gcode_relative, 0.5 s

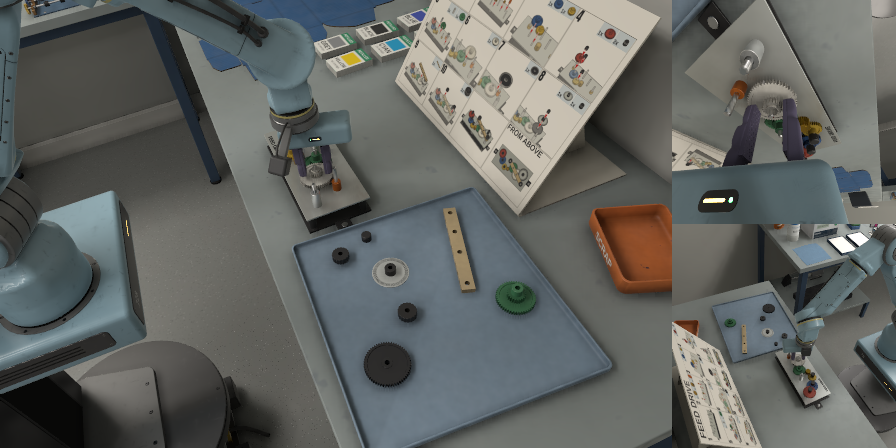R 516 -60 64, 1 1 -100, -94 34 0, 28. Base. Camera 396 -674 589, 16 67 -73, 92 -36 -12

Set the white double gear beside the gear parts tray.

G91 G1 X3.5 Y-1.3 Z-1.5 A0.0 B0.0 C0.0 S12.8
